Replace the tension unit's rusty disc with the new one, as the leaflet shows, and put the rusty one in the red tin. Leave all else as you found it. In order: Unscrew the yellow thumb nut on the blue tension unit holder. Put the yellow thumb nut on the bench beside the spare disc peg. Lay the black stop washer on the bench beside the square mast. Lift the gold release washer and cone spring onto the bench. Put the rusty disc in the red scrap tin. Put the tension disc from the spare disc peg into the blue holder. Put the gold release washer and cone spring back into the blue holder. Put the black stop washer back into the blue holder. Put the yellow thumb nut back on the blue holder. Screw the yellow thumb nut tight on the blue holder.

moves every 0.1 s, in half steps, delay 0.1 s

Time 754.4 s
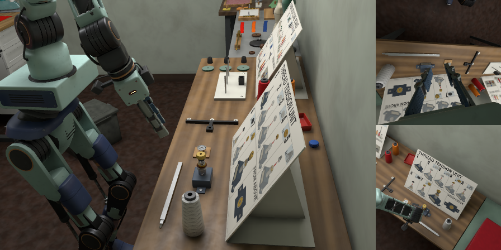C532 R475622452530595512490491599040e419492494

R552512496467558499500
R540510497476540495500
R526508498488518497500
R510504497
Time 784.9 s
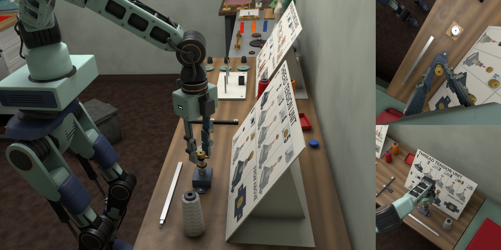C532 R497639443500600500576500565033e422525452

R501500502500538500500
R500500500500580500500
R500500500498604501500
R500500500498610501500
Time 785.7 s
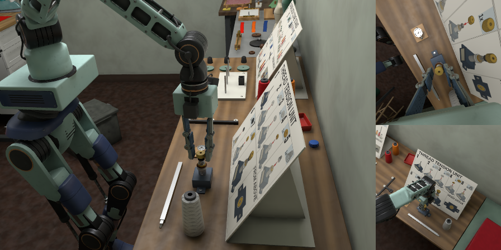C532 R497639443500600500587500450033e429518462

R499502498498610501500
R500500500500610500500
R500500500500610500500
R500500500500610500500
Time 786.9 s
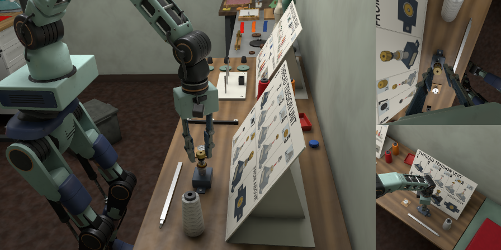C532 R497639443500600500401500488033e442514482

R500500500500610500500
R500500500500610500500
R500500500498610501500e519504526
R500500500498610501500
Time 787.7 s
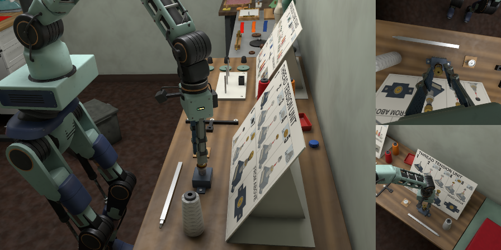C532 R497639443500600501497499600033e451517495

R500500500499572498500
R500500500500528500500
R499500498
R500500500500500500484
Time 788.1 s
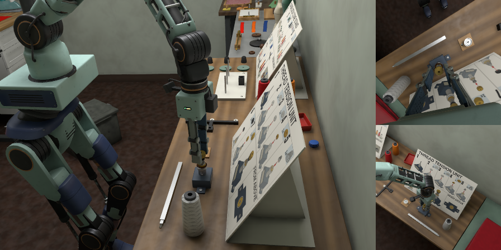C532 R497639443500600500540500592033e453518498

hold
hold
hold
hold
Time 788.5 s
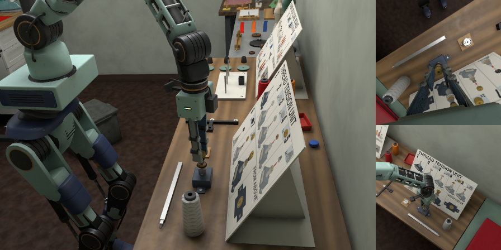C532 R497639443500600500539500592024e453518498

hold
R499500498498496501500
R499500498498462501490
R499500498500420500500
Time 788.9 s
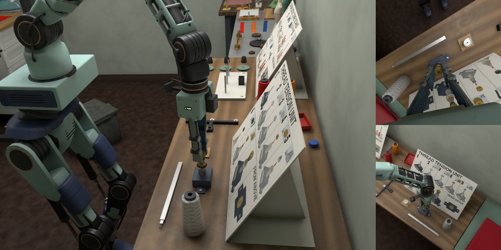C532 R497639443500600500529500596023e452517497

R499500498500396500500
R499500498501390502500
R499500498501388502500
R498500501500388500500
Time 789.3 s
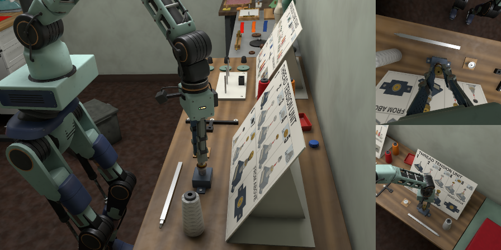C532 R497639443500600500450500587023e448515491

R498500501503390500500
R498500501501390502500
R497498502501390502500
R497498502503388500500e474496462
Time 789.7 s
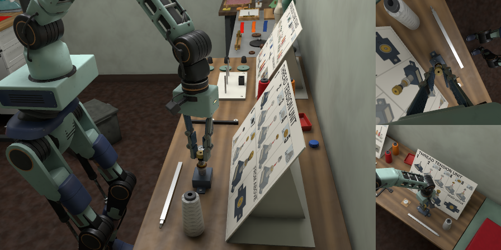C532 R498639443500600499403500522023e444514485

R497498502503388500500
R495498504501390502500
R495500504501390502500
R495500504501392502500
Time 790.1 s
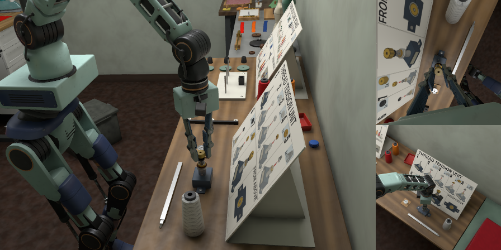C532 R498638443501600499418500442023e439513478

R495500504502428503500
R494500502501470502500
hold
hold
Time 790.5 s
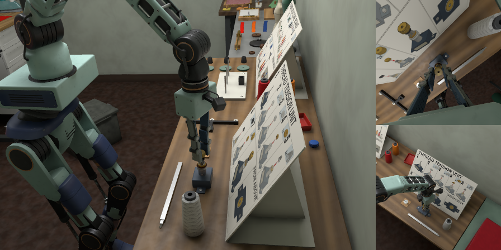C532 R498638443501600500442500419023e437513475

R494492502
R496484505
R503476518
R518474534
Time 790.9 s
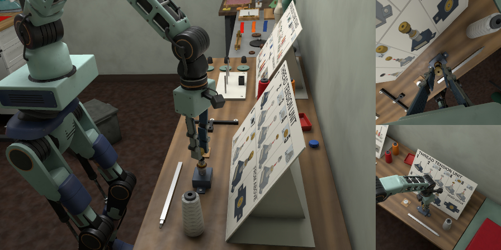C532 R498635444501600500441500419024e436512476

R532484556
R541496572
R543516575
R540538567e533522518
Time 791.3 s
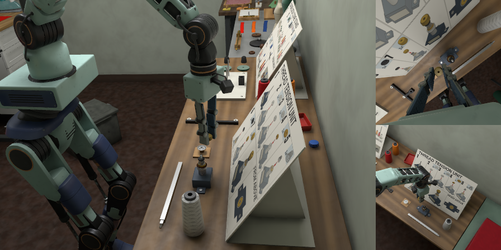C532 R506634458500600500441500419024e441511484

R529564549
R516582528
R507584512
R501574502
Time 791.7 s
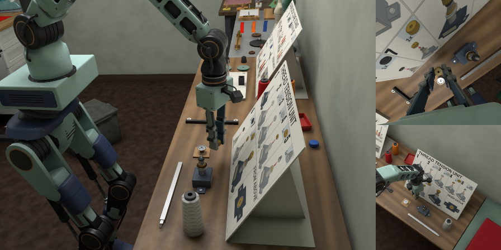C532 R510650465500600500441500419023e449520484

R500554500
R498536501500500500500
R498522501
R500512500
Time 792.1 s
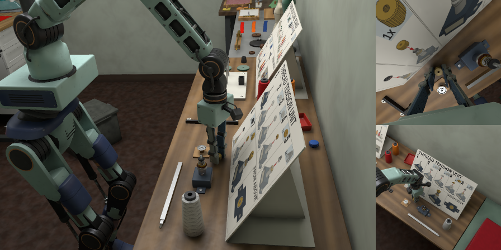C532 R510659465500600500441500419023e452526483

hold
hold
R500502500
R500500500500500500510
hold
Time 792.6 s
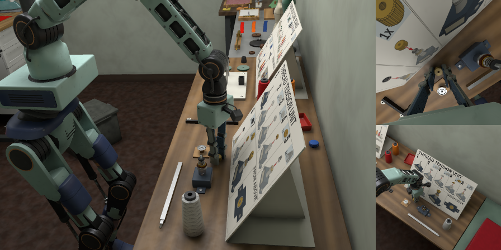C532 R510659465500600500441500419024e452526482

hold
hold
R501498502
R501490502
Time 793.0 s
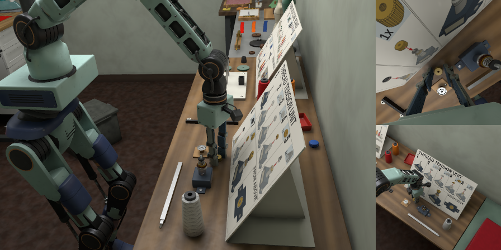C532 R510659465500600500441500419033e452526482

R500476500
R500454500
R499432498
R494416489
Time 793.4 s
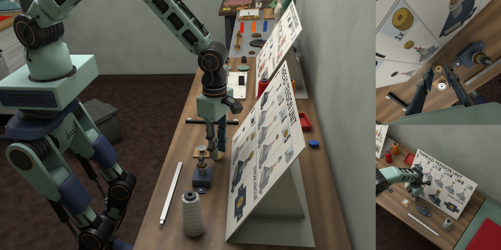C532 R510650465500600500441500419033e449520484

R488412477
R474430455
R463456433
R456482421
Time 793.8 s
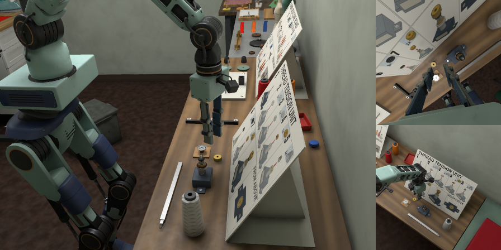C532 R505635456500600500441500419033e440511482

R457502422
R466522441
R481534464
R491532484
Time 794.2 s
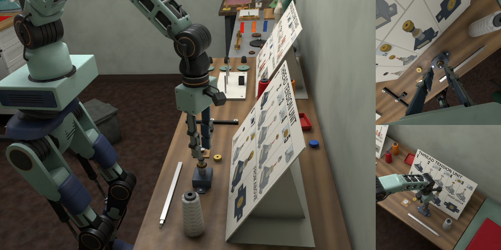C532 R498638444500600501441501419033e437513475

R498520494
R500510500
hold
hold
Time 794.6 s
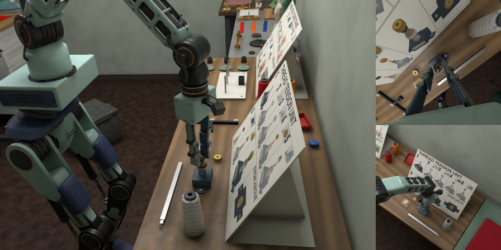C532 R497641443500600500441500419033e438515475

hold
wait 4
R500500500500500500477
hold
hold
